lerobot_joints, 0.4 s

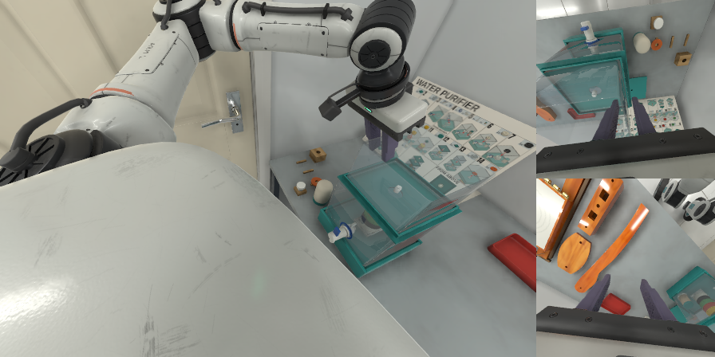R joints 111 64 -100 110 96 -85 29, 469 -298 258, 20 6 -98, -28 96 0, 67. L joints 108 53 -97 116 80 -73 52, 522 188 281, 48 -12 -87, 23 97 0, 30. Torso joints 383. Base. Head 54 49. Camera 115 63 569, 38 53 -75, 81 -58 0
{"right_j1.pos": 110.9, "right_j2.pos": 64.5, "right_j3.pos": -99.8, "right_j4.pos": 110.0, "right_j5.pos": 95.8, "right_j6.pos": -84.7, "right_j7.pos": 29.2, "right_grip.pos": 53, "left_j1.pos": 108.5, "left_j2.pos": 52.7, "left_j3.pos": -97.0, "left_j4.pos": 115.9, "left_j5.pos": 80.4, "left_j6.pos": -73.2, "left_j7.pos": 52.4, "left_grip.pos": 23, "t1.pos": 383.0, "forward.pos": 0.0, "left.pos": 0.0, "turn_left.pos": 0.0, "pan.pos": 54.4, "tilt.pos": 48.9}

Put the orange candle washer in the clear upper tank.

{"right_j1.pos": 110.9, "right_j2.pos": 64.5, "right_j3.pos": -99.8, "right_j4.pos": 110.0, "right_j5.pos": 95.8, "right_j6.pos": -84.7, "right_j7.pos": 29.2, "right_grip.pos": 53, "left_j1.pos": 109.4, "left_j2.pos": 52.5, "left_j3.pos": -96.1, "left_j4.pos": 115.4, "left_j5.pos": 81.8, "left_j6.pos": -74.3, "left_j7.pos": 51.8, "left_grip.pos": 23, "t1.pos": 383.0, "forward.pos": 0.0, "left.pos": -0.1, "turn_left.pos": 0.0, "pan.pos": 54.4, "tilt.pos": 48.9}
